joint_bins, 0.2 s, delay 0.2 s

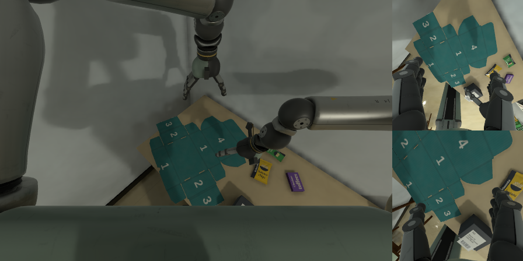R joints 91 56 -109 140 -63 -21 -103, 371 -166 203, 17 21 -96, 4 -98 -21, 126, tips 0 -75 145, 23 74 147, 0 74 147, -23 74 147. L joints 124 -3 -123 80 -62 39 -97, 559 -34 374, 0 0 -100, 0 -100 0, 126, tips 0 76 145, 23 -74 147, 0 -74 147, -23 -74 147. Torso joints 821. Base. Head 0 57. Camera 125 -2 774, 54 0 -84, 0 -100 0

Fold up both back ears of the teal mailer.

120 122 125 130 132 112 131 217 128 134 128 128 122 128 128 122 128 128 122 128 122 143 125 144 137 108 128 216 128 122 128 128 133 128 128 133 128 128 133 128 128 128 128 128 128 128
